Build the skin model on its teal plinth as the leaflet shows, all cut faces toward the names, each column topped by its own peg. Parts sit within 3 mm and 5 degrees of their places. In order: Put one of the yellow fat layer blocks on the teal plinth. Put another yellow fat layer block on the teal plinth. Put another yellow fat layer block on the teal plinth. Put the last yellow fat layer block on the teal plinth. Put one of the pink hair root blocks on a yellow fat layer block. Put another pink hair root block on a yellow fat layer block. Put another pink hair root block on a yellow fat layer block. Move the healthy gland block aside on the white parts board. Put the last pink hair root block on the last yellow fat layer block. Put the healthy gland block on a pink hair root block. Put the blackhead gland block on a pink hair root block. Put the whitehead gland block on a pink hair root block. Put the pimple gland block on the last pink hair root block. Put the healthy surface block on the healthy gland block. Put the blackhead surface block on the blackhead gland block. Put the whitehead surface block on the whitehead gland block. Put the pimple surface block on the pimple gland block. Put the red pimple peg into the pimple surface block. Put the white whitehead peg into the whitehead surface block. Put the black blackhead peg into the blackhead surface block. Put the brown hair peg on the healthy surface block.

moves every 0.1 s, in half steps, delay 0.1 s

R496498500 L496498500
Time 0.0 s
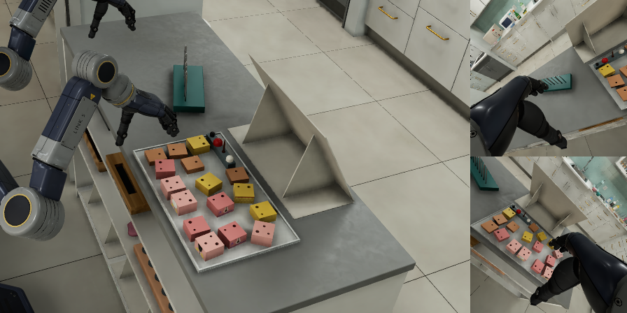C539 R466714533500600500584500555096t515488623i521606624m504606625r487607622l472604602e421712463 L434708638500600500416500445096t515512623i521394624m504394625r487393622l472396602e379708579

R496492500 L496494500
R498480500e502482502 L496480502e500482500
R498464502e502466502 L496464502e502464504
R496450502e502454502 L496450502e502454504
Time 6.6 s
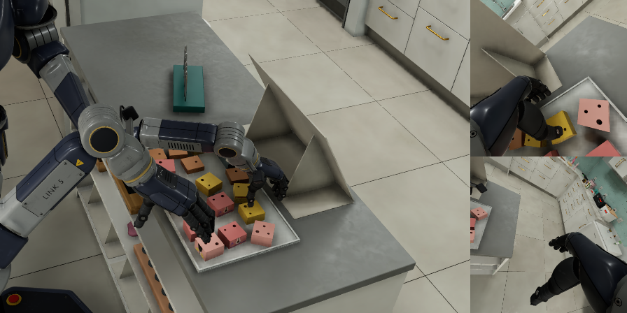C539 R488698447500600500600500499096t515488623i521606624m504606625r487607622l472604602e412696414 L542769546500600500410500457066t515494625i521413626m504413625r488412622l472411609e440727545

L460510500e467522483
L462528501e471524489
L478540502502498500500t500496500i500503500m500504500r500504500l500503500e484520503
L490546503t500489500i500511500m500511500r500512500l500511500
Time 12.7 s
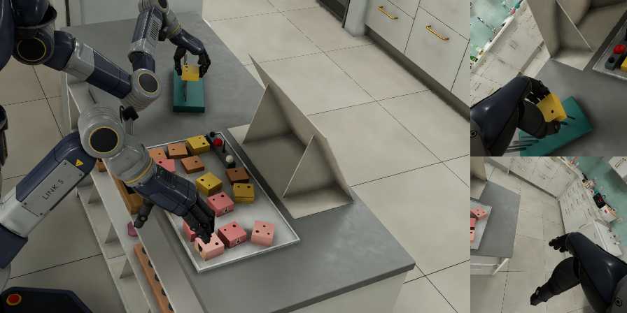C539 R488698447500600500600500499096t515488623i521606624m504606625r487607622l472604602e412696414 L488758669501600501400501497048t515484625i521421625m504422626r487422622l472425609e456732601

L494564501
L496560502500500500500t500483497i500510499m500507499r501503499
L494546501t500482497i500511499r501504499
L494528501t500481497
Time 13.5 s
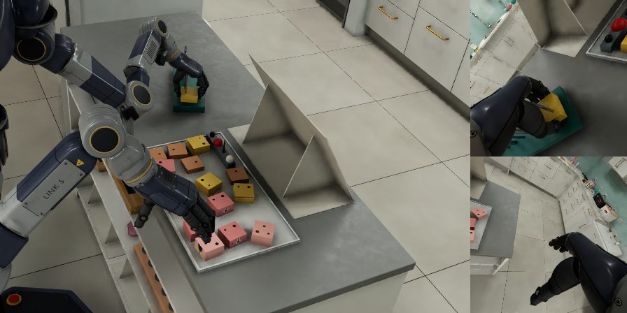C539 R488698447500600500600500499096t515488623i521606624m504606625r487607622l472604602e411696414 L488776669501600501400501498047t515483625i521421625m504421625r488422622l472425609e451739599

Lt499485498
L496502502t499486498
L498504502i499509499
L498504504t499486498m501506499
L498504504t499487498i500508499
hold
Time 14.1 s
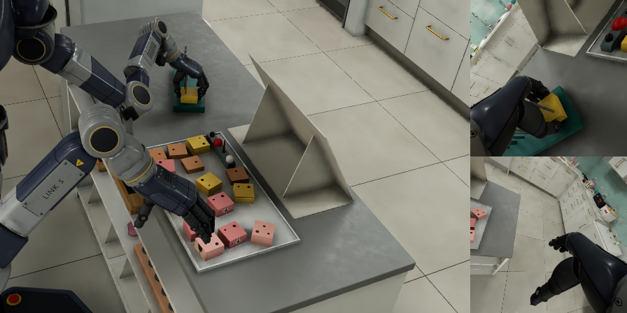C539 R488698447500600500600500499096t515488623i521606624m504606625r487607622l472604602e411696414 L488776669501600501400501497048t515484625i521421625m504422625r488422622l472425609e451739599

hold
Lt499490498i500505499m500504499r500502500
L496500502t500497500i500502500m500501500r500501500
Lt500501500i500499500m500499500r500499500l500499500
L498498502t500502500i500498500m500498500r500498500l500497500
Lt500503500i500497500m500497500r500496500l500496500
L498496500t500504500i500496500m500496500r500495500l500495500
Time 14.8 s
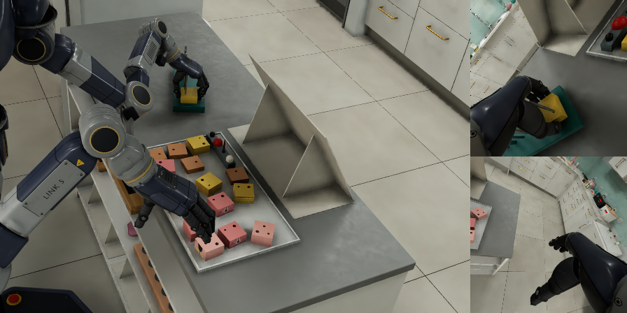C539 R488698447500600500600500499096t515488623i521606624m504606625r487607622l472604602e412696414 L488776670501600501400501497051t515486625i521420625m505420625r488421622l472424609e451739599

L498496500t500508500i500493500m500494500r500493500l501490500
L500492500t500506500i500495500
L498474500i500498500
L498450500
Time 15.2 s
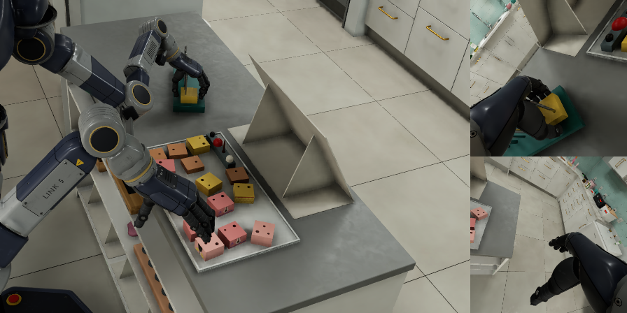C539 R488698447500600500600500499096t515488623i521606624m504606625r487607622l472604602e412696414 L488776670501600501400501497064t515493625i521413625m504414625r488414622l473414609e451739599

L498422500l500499500e523464510
L500406498500502500500i500499500m500499500r500499500l499497500e529456513
L506416480500508500500e524464504
L512442461500516502500
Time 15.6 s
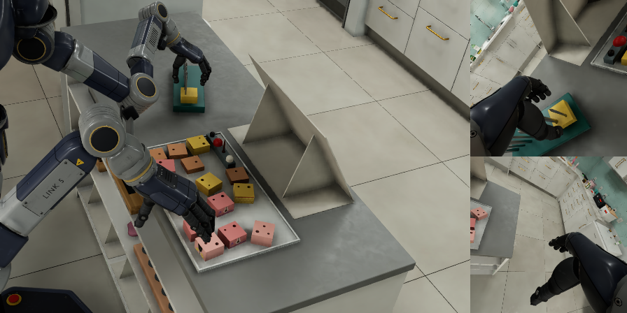C539 R488698447500600500600500499096t515488623i521606624m504606625r487607622l472604602e412696414 L488760669501600501400501498066t515494625i521413625m504413625r488413622l473411609e455732601

L524468438498526500500
L529490422498534500500
L532504415500536500500
L532510413500536500500e496508455
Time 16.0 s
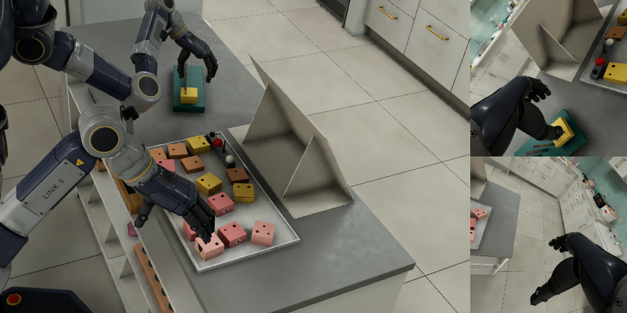C539 R488698447500600500600500499096t515488623i521606624m504606625r487607622l472604602e412696414 L493752657501600500401501516067t515494625i521412625m504413625r488412622l472410609e457731596

L532512413500538502500e496506455
L532514415500538500500e494508459
L532516415498536500500e491508463
L532516417498536500500e491506465
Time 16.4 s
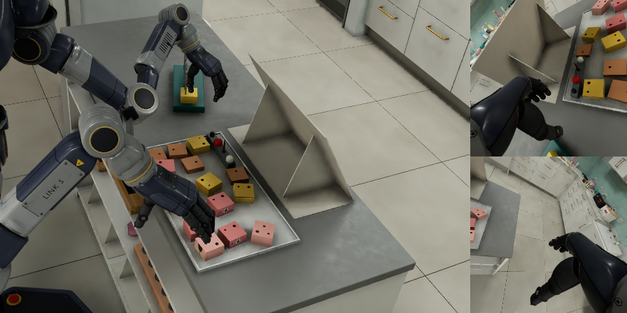C539 R488698447500600500600500499096t515488623i521606624m504606625r487607622l472604602e412696414 L500755638500600501410500543067t515494625i521412625m504413625r488412622l472410609e456733587

L532514417500536500500e493506467
L532516415500536500500e493504469
L532516415498536500500e493502471
L532516417498536500500e496498476
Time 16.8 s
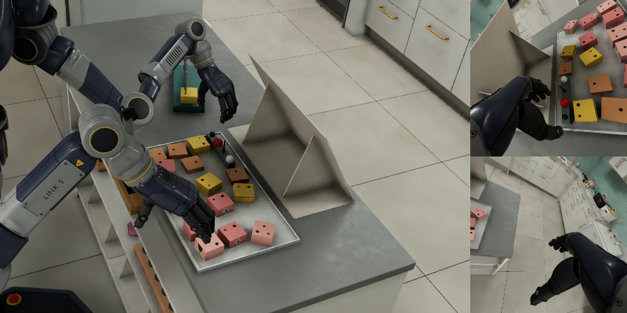C539 R488698447500600500600500499096t515488623i521606624m504606625r487607622l472604602e411696414 L507759619500600501425499566067t515494625i521412625m504413625r488412622l472410609e454734579

L532516417500536500500e498496478
L532514415500536500500e500494480
L530514414498536500500e501490484
L530516416498536500500e503488486
